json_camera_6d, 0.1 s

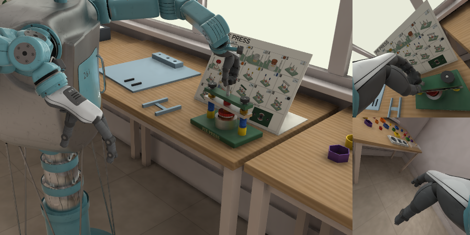R -184 64 886, -2 90 44, 92 19 -34, 96, tips 15 -12 123, 21 106 124, 4 106 125. L 178 -128 1428, 0 89 46, -47 40 -78, 39, tips 15 -19 124, 24 -73 125, 7 -73 125. Base. Camera 710, 1 -90 -44
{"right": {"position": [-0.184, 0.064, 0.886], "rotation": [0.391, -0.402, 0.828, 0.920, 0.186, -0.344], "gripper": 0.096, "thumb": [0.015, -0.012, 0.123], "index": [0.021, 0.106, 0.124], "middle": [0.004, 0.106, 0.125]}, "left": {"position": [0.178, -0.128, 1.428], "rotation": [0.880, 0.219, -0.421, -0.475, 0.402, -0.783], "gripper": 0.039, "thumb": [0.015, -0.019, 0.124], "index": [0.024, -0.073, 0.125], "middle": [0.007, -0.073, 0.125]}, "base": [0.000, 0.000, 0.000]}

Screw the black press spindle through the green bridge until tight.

{"right": {"position": [-0.185, 0.064, 0.887], "rotation": [0.391, -0.402, 0.828, 0.920, 0.186, -0.344], "gripper": 0.096, "thumb": [0.015, -0.012, 0.123], "index": [0.021, 0.106, 0.124], "middle": [0.004, 0.106, 0.125]}, "left": {"position": [0.178, -0.128, 1.429], "rotation": [0.642, 0.346, -0.684, -0.767, 0.293, -0.571], "gripper": 0.024, "thumb": [0.016, -0.034, 0.121], "index": [0.023, -0.064, 0.124], "middle": [0.006, -0.066, 0.123]}, "base": [0.000, 0.000, 0.000]}
